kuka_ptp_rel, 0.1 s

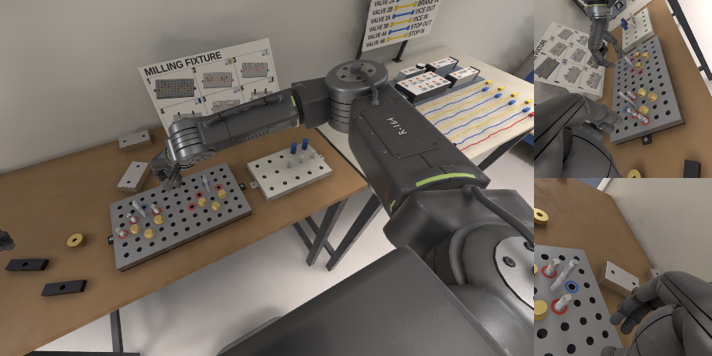R joints 88 26 -102 102 52 -50 56, 532 24 125, 5 3 -100, 81 59 5, 20, tips 13 23 104, 20 56 106, 5 56 105, -9 34 52, -18 33 46. L joints 104 87 -103 110 118 -64 -49, 429 338 209, 0 0 -100, -42 91 0, 81, tips 13 10 103, 18 -89 104, 3 -90 105, -11 -90 102, -24 -88 86. Torso joints 770. Base. Camera 120 -31 583, 55 -28 -79, -45 -89 0

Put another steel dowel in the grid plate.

R: PTP_REL {A1 0.86, A2 4.74, A3 -1.25, A4 1.77, A5 1.65, A6 2.16, A7 -3.45}
R: GRIP(20.4)
L: PTP_REL {A1 0.07, A2 0.04, A3 0.06, A4 -0.04, A5 0.06, A6 -0.13, A7 -0.02}
SET_torso({t1 -0.8})
